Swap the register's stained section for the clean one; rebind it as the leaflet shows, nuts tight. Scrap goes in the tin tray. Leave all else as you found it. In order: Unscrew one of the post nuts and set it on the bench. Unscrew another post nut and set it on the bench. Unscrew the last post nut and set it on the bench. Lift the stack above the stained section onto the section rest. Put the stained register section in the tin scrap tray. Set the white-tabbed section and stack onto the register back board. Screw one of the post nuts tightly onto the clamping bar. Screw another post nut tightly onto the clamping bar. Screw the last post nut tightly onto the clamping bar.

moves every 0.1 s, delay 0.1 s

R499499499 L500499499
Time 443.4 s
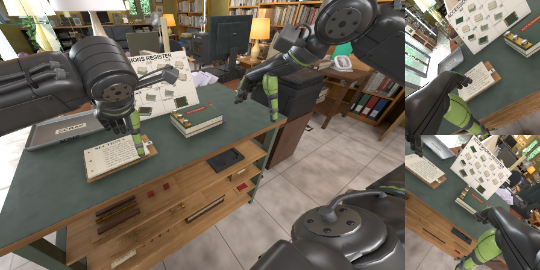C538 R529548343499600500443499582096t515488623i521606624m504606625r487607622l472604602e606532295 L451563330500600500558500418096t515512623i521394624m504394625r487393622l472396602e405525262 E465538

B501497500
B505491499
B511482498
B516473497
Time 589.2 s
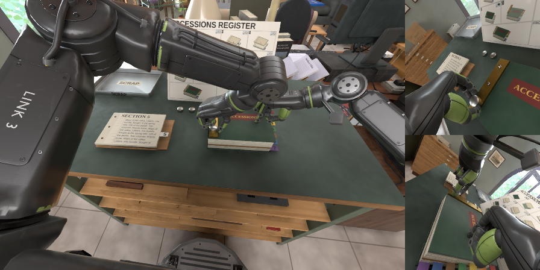C549 R542590346466593512412464531000t521544580i517552626m506544575r490540566l480534561e614571272 L505586336500600501583501444023t515471624i524433625m506432624r490457556l478458551e453516313 E507549

L498499500499551500500m500503500
L498499499499555500500t500502500m500502500r500501502l500501501
L499500499499555499500e449501499
L499500500500556499500t500502500r500501502l501501502
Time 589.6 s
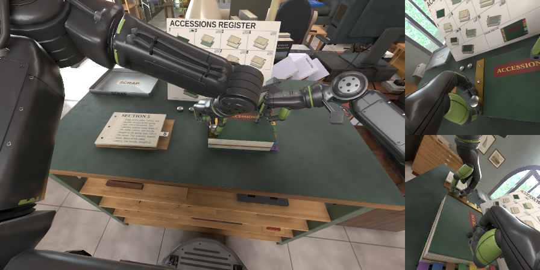C549 R542589346466593512412464531000t521544580i517551626m506544575r490540566l480534561e614571272 L505586336499600500522500402024t515472624i524433625m506434624r490458557l478459551e435513313 E507549

L499500499500555499500t500502500r500501504l501501502e446513496
L498500499499551499500m500499501r500501504l501501505
L499499500499548499500i500499500r500501504e462511492
L499499501499543499500l500500503
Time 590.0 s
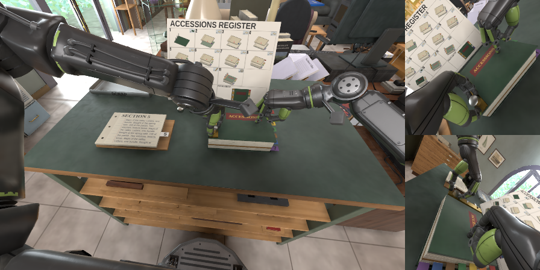C549 R543589346466593512412464531000t521544580i517551625m506544575r490540566l480534561e614571272 L504586335499600500445500416026t515474624i524433625m506432625r490459561l479460555e415519310 E507549

L499499501500538499500r500500502
L500500501500536499500
L500499501500536499500
L500499501499536499500e496539510
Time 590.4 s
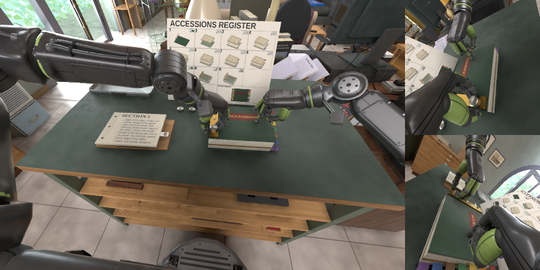C549 R543589346466593512412464531000t521544580i517551625m506544575r490540566l480534561e614571272 L504586336500600501409500459027t515474624i524432625m506432625r490460563l478460557e408527311 E507549

L499499502500537500500e501550513
L498500502500543500500r500500501l500500501e513556515
L499499502500550500500r500500502e528546516
L499500502500554500500
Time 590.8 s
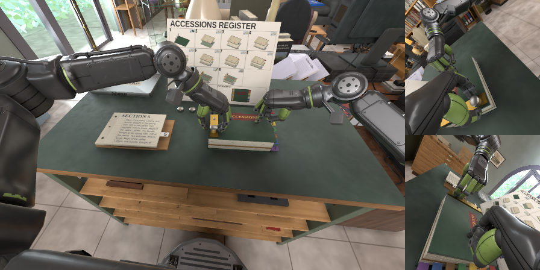C549 R543589346466593512412464531000t521544580i517551625m506544575r490540566l480534561e615571272 L504586336500600500402500518027t515474624i524432625m506432625r490460564l478460558e414548317 E507549

L500499501500554500500l501500501
L500499500500537500500
L500499500500516500500m500500499
L498500500
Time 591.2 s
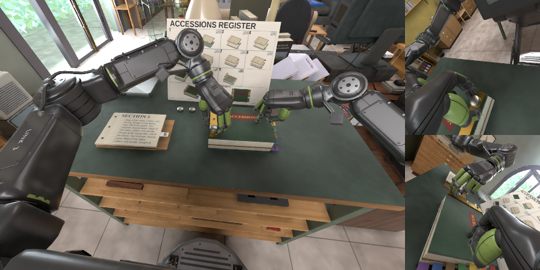C549 R542590346466593512412464531000t521544580i517551626m506544575r490540566l480534561e614571271 L503586337500600499431501573027t515474624i524432625m506432625r490459565l479460559e427551320 E507549

hold
hold
Lm500501500
Lt500496500i500504500m500499500r500500501l500501501
L500500500501499500500
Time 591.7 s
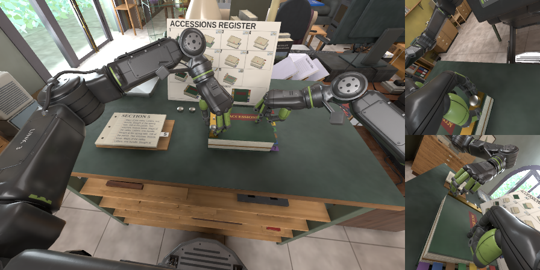C549 R542590346466593512412464531000t521544580i517551626m506544575r490540566l480534561e614571272 L503586337500600500432500574027t515473624i524432625m506431625r490460566l479461559e427551320 E507549

Lt500496500i500505500
L500499499500499500500t500497500i499499500
L499499499500496500500t500497501
L499500500500490500500t500497500
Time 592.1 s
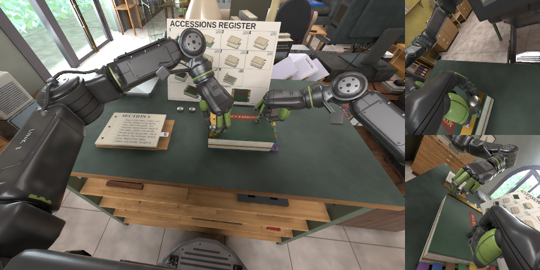C549 R542590346466593512412464531000t521544580i517551626m506544575r490540566l480534561e614571272 L503586337500600500430500571023t515469624i524433626m506430625r490460566l479461560e426551320 E507549

L500500499500480500500t500496500e481497496
L500500498500463500500t500498499i500501500
L500499498500451500500t501491497i500505499m500503499r500500498l500499499
L500499498500451499500t502484495i499508498m500507498r500500497l501500497e467481487
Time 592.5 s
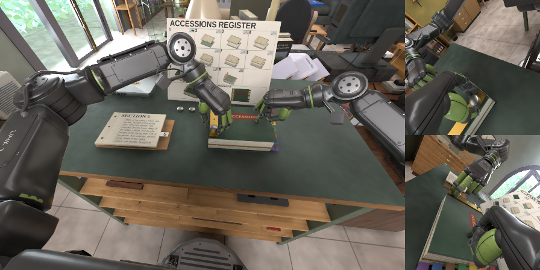C549 R543589346466593512412464531000t521544580i517551625m506544575r490540566l480534561e614571271 L504586336499600500404499528020t515467624i524433625m506431625r490460566l479461559e414549317 E507549

L501499498500454499500t502482494i499509498m500508498l501500497
L501498499500456499500t502484495i499508498m500505499r500500497l501499497
L501498499500458499500i499508498r500500497l501499497
L502499499500458500500t503483494i498508497m500505498r500500497e502486499
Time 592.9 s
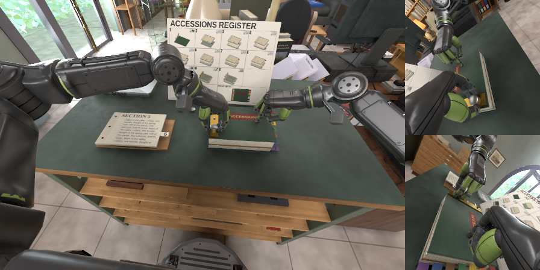C549 R543589346466593512412464531000t521544580i517551625m506544575r490540566l480534561e614571272 L504586336500600500407500464017t514465624i524434625m506433624r490460562l479460556e407540313 E507549

L502499500500456500500r500500497l500500498
L501499501500453500500l500500498e522492508
L501499501500450500500i499508498r500499497l500500498
L501499502500446501500
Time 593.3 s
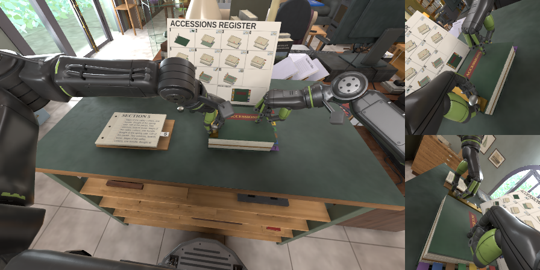C549 R543590346467593512412464531000t521544580i517551625m506544575r490540566l480534561e614571272 L504587336501600500450500413017t514465624i524434625m506434624r490460559l479460553e414536316 E507549

L501499502500444501500r500499498l500499498e553484511
L501499503501443501500e554484508
L500499503500442501500e557476501
L499499502500443502500r499499499l500499500e556466493
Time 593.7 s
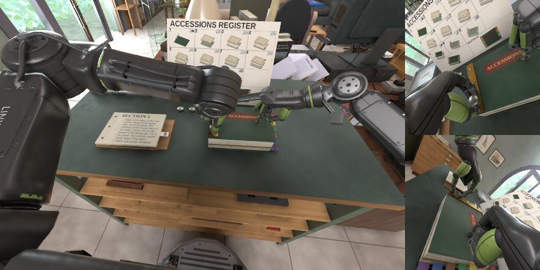C549 R542589346466593512412464531000t521544580i517552626m506544575r490540566l480534561e614571272 L505586336501600500531499405017t514466624i524435625m506434624r490459557l479459551e436528319 E507549

L499499502500443502500e553467488
L498499502500443502500e550471484
L497498502500460501500e534481487
L497498501500482501500
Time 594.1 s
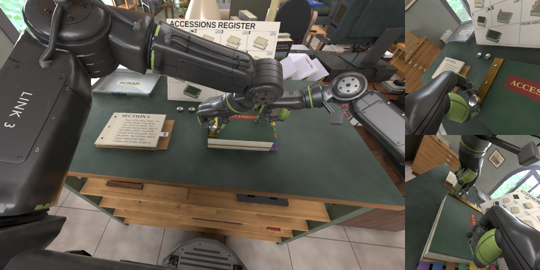C549 R542590346466593512412464531000t521544580i516553626m506544575r490540566l480534561e613571272 L505586336500600501587500451017t514466624i524435625m506434624r490458556l478458551e455516313 E507549

hold
Lt505482494r500499499
L499500500500500500500
hold
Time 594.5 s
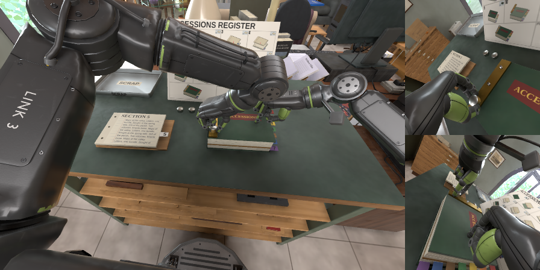C549 R542590346466593512412464531000t521544580i517552626m506544575r490540566l480534561e614571272 L505587336500600502589500454016t515466624i524435625m506434624r490457556l478458551e456516313 E507549

hold
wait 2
L499500500500500500500
hold
hold
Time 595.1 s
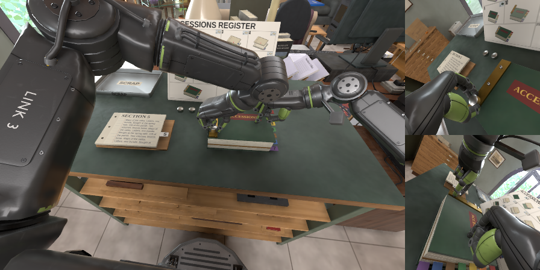C549 R542590346466593512412464531000t521544580i517552626m506544575r490540566l480534561e614571272 L505587336501600503589500454016t515465624i524435625m506434624r490457556l478458551e456516313 E507549

hold
L498499501498500501500t502489497i499505499m500503499
L497498501497502501500t500498500i500501500m500501500
L497498500498507501500t500502500i500498500m500498500
L497499500499516501500t500503500i500496500m500496500
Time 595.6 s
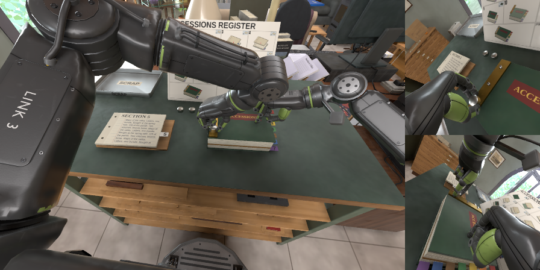C549 R542590346466593512412464531000t521544580i517552626m506544575r490540566l480534561e614571272 L505586336500600501587500452019t514468625i524435625m506434624r490457556l478458551e455516313 E507549

L498500500499533500500t500501499
L498500499499548500500i500500499m500499500e467491499
L498499498499554500500i500502500m500504500
L498499499499555500500
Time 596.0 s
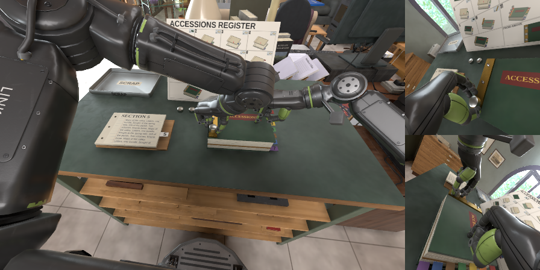C549 R542590346466593512412464531000t521544580i517552626m506544575r490540566l480534561e614571272 L504586336500600500549500413024t515471624i524432625m506430624r490457556l478458551e442513313 E507549

L499500499499556500500e447505498
L499500499500555500500t500498500
L499499500500553499500e449513494
L498500500499550499500e458512492
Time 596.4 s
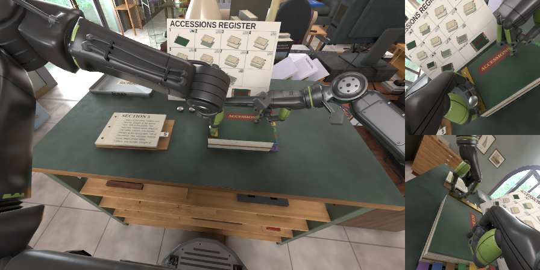C549 R542590346466593512412464531000t521544580i517551626m506544575r490540566l480534561e614571272 L505586336499600500479500402022t515470624i524433625m506434624r490457556l478458551e425515312 E507549

L498499500500545499500
L499499500500540499500
L500499500499537499500t500500499m500502499e485516500
L500499501500536500500
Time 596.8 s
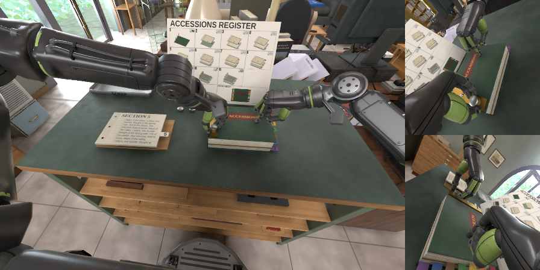C549 R543589346466593512412464531000t521544580i517551625m506544575r490540566l480534561e614571272 L504586336500600500418500443021t515469624i524433625m506433624r490457556l478458551e410523310 E507549

L500499501500536500500e492534508
L499499500500537500500m500502499e497548512
L499499501500541500500t500499501e507553514
L499499502500547500500
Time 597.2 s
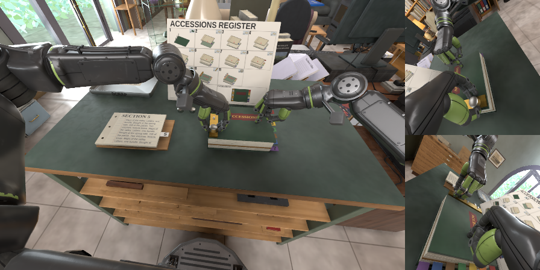C549 R543590346466593512412464531000t521544580i517551625m506544575r490540566l480534561e614571271 L504586336499600500400499494022t515470624i524433625m506434624r490457556l478458551e409541314 E507549

L499500502500552500500m500503500
L499500501500555500500t499499500
L499499500500546499500
L499499500500524500500
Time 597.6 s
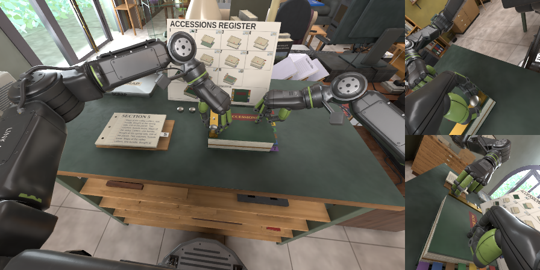C549 R542590346466593512412464531000t521544580i517551626m506544575r490540566l480534561e614571271 L504586337500600500424500565021t515470625i524433625m506434624r490457556l478458551e425549320 E507549

Lt500499499m500502499
hold
L499500500500500500500
hold
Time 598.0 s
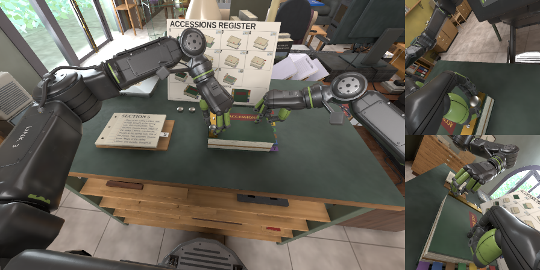C549 R542590346466593512412464531000t521544580i517552626m506544575r490540566l480534561e614571271 L504586337500600500432500573021t515470624i524433625m506434624r490457556l478458551e427549320 E507549

hold
Lt500502500i500504500m500499500r500503510l501503509
L498499500501499500500m500498501
Li499505500
L499500501500497500500t501496499i499501499m500501500l500500501
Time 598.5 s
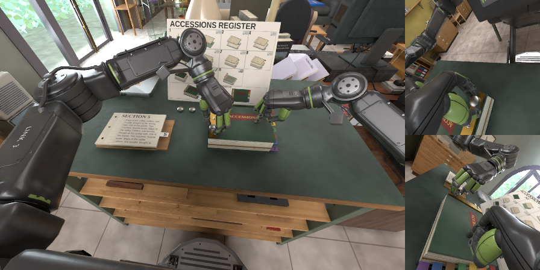C549 R542590346466593512412464531000t521544580i517552626m506544575r490540566l480534561e614571271 L503586337500600500432500573023t515471624i524435626m506432625r490460565l479461559e426549320 E507549

L500500500500492500500t501489497i499505498m500505498r500499498l500499498
L499500500500484500500t502483495i498508497m500508497r500500497l501500497
L499499500500468500500t501487497i499507498l501500497e471494492
L500499499500453500500t501491498m500505499r500500497l501499497
